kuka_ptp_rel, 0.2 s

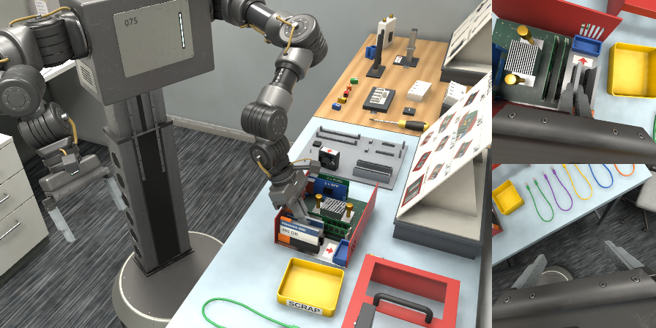R joints 98 66 -93 133 -74 -18 -37, 477 -359 235, 46 9 -88, 20 -98 0, 110. L joints 89 0 -121 77 -66 -20 15, 616 93 70, 41 19 -89, 42 -91 0, 6. Torso joints 830. Base. Camera 1223 -523 857, -66 48 -58, 61 79 -3

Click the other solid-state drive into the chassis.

R: PTP_REL {A1 -0.05, A2 -0.25, A3 -0.02, A4 -0.41, A5 0.03, A6 0.08, A7 -0.16}
L: PTP_REL {A1 -0.74, A2 -0.15, A3 -0.33, A4 -1.28, A5 0.78, A6 0.03, A7 -0.94}
L: GRIP(0.0)
